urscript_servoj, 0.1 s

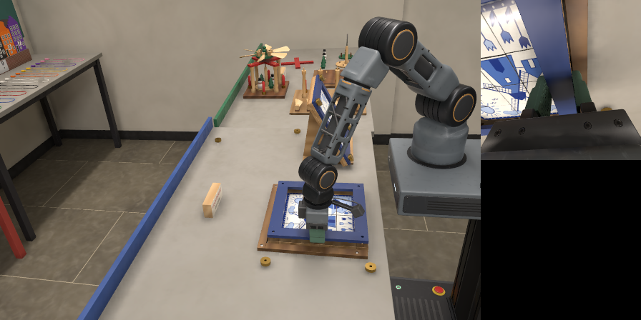R joints -40 42 110 -2 29 41, 385 273 44, 0 -2 -100, -1 100 -2, 32. Torso joints 577. Base. Camera 344 1138 775, 22 -84 -50, -97 -21 -9
servoj([-0.7037, 0.7275, 1.9196, -0.0283, 0.5072, 0.7185])
rq_move(167)
set_torso([0.577])
set_base([0.000, 0.000, 0.0000])

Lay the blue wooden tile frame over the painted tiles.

servoj([-0.7065, 0.7464, 1.9152, -0.0384, 0.4965, 0.7296])
rq_move(255)
set_base([0.000, 0.000, -0.0002])
